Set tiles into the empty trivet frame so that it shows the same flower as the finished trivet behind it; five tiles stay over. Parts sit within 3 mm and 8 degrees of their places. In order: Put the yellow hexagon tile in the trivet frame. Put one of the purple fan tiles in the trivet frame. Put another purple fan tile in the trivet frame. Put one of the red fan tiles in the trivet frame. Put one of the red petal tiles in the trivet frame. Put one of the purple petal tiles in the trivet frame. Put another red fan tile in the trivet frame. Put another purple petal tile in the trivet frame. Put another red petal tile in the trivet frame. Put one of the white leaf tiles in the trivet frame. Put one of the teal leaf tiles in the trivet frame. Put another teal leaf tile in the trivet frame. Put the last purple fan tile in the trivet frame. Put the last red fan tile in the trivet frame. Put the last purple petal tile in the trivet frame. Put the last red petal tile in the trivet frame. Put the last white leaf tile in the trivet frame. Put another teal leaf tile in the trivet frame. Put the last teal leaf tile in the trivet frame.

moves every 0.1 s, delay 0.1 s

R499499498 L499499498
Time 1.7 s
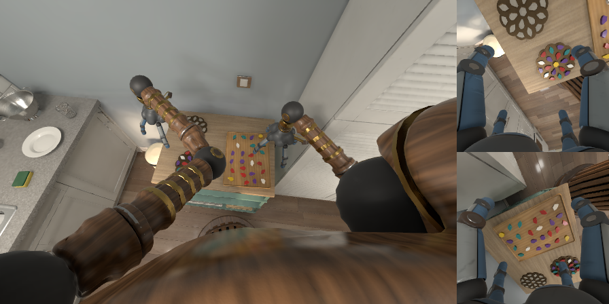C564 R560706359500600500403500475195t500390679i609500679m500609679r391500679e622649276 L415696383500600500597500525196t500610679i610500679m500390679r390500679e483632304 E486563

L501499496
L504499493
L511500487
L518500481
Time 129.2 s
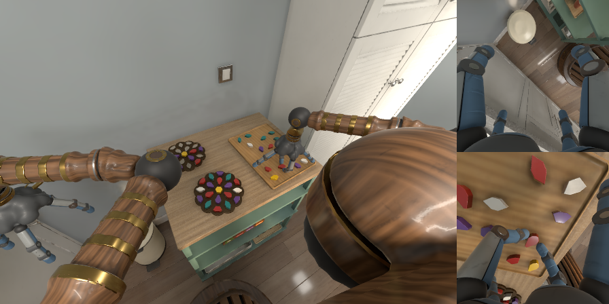C546 R567671390500600500510500400028t500476679i646500658m500524679r354500657e642574322 L353648307500600500585500553196t500610679i610500679m500390679r390500679e455588316 E468546

Rt500505500m500495500
Rt500505500m500494500
Rt500502499m500497498r501500501
Ri497500503r504500503
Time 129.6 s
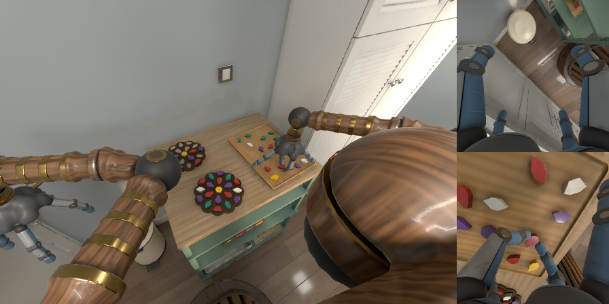C546 R567671390500600500510500400021t500480680i646500658m500521680r354500657e642574322 L353648307500600500585500553196t500610679i610500679m500390679r390500679e455588316 E468546

Ri496500504r504500504
R499492499r505500504
R499484499i499500501
R495481499500502500500
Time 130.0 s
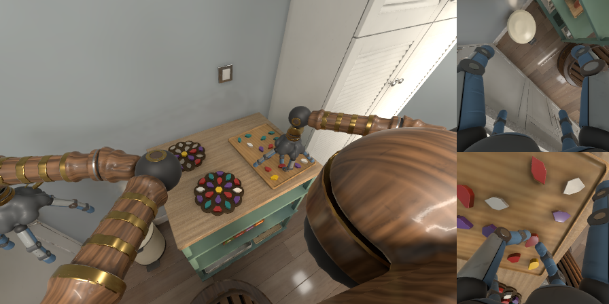C546 R567668390501600500510500400022t500480679i642500661m500521679r360500662e642572322 L353648307500600500585500553196t500610679i610500679m500390679r390500679e455588316 E468546

R489483499500505500500
R479487500500508500500
R470491501500511500500
R461496502500515500500e481505530
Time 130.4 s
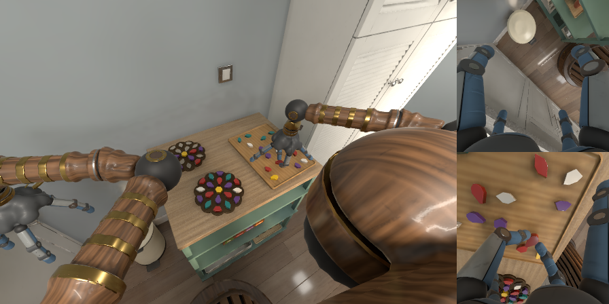C546 R559662391500600500498500400022t500480679i643500660m500521679r360500663e639571328 L353648307500600500585500553196t500610679i610500679m500390679r390500679e455588316 E468546

R455498502500517500500e476506535
R454499502500518500500e475507535
R454500502500518500500
R454498503501518500500
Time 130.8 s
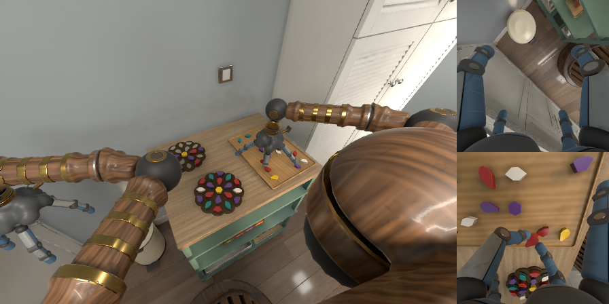C546 R539662392501600500471500404022t500480679i643500660m500521679r360500663e629574342 L353648307500600500585500553196t500610679i610500679m500390679r390500679e456588316 E468546

R454498502501517501500
R454499501500517501500
R454499502500518500500
R453499502500518500500e462507530
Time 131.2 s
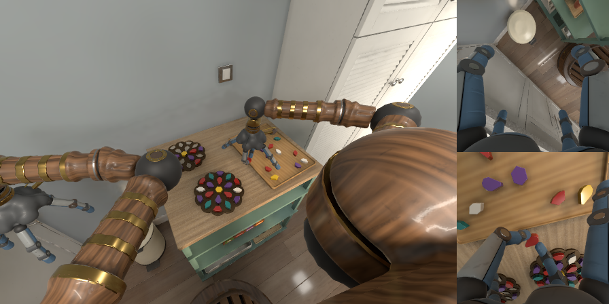C546 R519662394501600500446500416022t500480679i643500660m500521679r360500663e615578356 L353647307500600500585500553196t500610679i610500679m500390679r390500679e456588316 E468546

R454499502500517501500e462506527
R454499502501517501500
R454499502501518500500
R454498502500518500500
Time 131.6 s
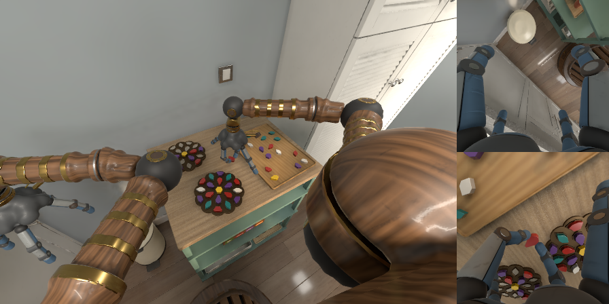C546 R499662396501600500425500434022t500480679i643500660m500521679r360500663e598581367 L353648307500600500585500553196t500610679i610500679m500390679r390500679e456588316 E468546

R454499502500518501500
R454499502501518501500e457505518
R454499501501517500500e455503517
R454498501501517500500e456505514
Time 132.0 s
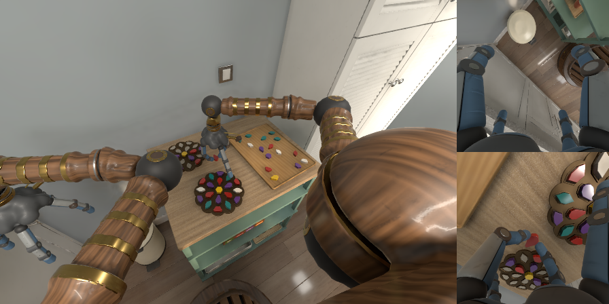C546 R479662397501600500410500456022t500480679i643500660m500521679r360500663e580583375 L353648307500600500585500553196t500610679i610500679m500390679r390500679e456588316 E468546

R454499502500518501500e455505512
R455499503500518501500
R455500502501518501500
R454503501501517500500
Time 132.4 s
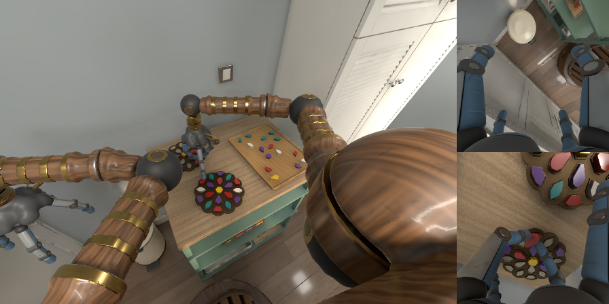C546 R459662399500600499401500483022t500480679i643500660m500521679r360500663e561586379 L354648307500600500585500553196t500610679i610500679m500390679r390500679e457588316 E468546

R455507501501517500500
R461507502501515501500e459505502
R470505501501511501500
R483502500501507501500
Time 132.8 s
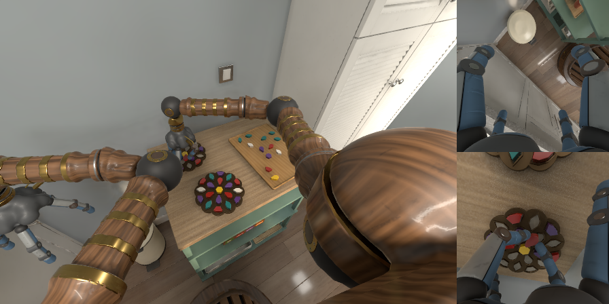C546 R442665400501600499400501505022t500480679i643500660m500521679r360500663e544588380 L354648306500600500585500553196t500610679i610500679m500390679r390500679e457588316 E468546

R493501500
R498500500
hold
hold
